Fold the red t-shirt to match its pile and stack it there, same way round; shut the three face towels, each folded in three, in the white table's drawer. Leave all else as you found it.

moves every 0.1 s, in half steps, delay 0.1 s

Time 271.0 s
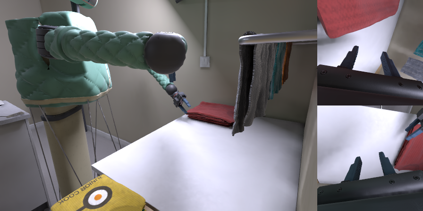C517 R519541503508600497533500594043e502500380 L547599546547553429529415456056e465519686

hold
hold
hold
B498499502
B492495506
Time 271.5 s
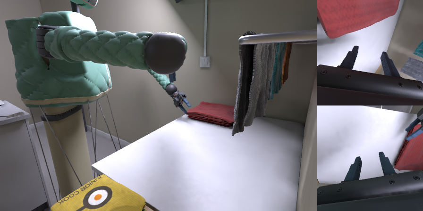C517 R519541503508600497533500594043e502500380 L547599546547553429529415456056e465519686

B482488511
B473482517
B465477522
B457472526
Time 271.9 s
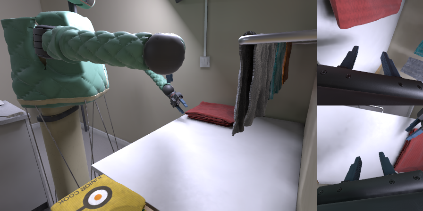C517 R513541504508600497530500595043e499500380 L540599548549553431531415457056e452519685

B451467531
B448464534
B445462536
B442460537
